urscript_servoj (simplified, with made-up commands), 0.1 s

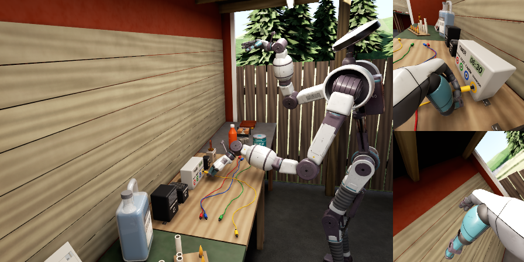R joints 75 10 -19 117 0 -90 93, 746 -80 1610, 80 56 -20, 60 -76 25, 119, tips 21 -14 152, 30 130 154, 6 130 155. L joints 23 14 2 89 -32 -75 115, 724 506 829, 63 15 -77, 23 -97 0, 0, tips 24 -46 134, 27 -68 136, 9 -54 83. Torso joints 554. Base. Camera -205 1795 1599, 59 -76 -28, -80 -60 -7
right: servoj([1.3066, 0.1783, -0.3332, 2.0344, 0.0057, -1.5739, 1.6206])
right: rq_move(0)
right: set_thumb([0.021, -0.014, 0.152])
right: set_index([0.030, 0.130, 0.154])
right: set_middle([0.006, 0.130, 0.155])
left: servoj([0.4096, 0.2426, 0.0396, 1.5463, -0.5589, -1.3156, 2.0155])
left: rq_move(255)
left: set_thumb([0.024, -0.046, 0.134])
left: set_index([0.027, -0.068, 0.136])
left: set_middle([0.009, -0.054, 0.083])
set_torso([0.554])
set_base([0.000, 0.000, 0.0000])

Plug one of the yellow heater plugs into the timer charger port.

right: servoj([1.3061, 0.1785, -0.3329, 2.0338, 0.0060, -1.5730, 1.6207])
left: servoj([0.4317, 0.2376, 0.0416, 1.5277, -0.5573, -1.3516, 1.9961])
left: set_thumb([0.025, -0.049, 0.132])
left: set_index([0.028, -0.065, 0.134])
set_base([0.000, 0.000, -0.0001])
